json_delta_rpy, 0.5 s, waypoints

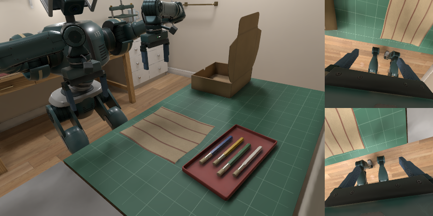R 382 -167 162, 0 0 -100, 0 -100 0, 110. L 388 152 203, 0 0 -100, 0 -100 0, 110. Base. Camera 998 -450 468, -61 62 -49, 73 68 -6

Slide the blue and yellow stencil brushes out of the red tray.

{"right": {"position": {"x": 27.1, "y": -6.8, "z": -8.6}, "rotation": {"roll": 0.0, "pitch": -0.1, "yaw": -18.4}, "grip": 0.52}, "left": {"position": {"x": -5.5, "y": 8.3, "z": -8.6}, "grip": 0.52}}
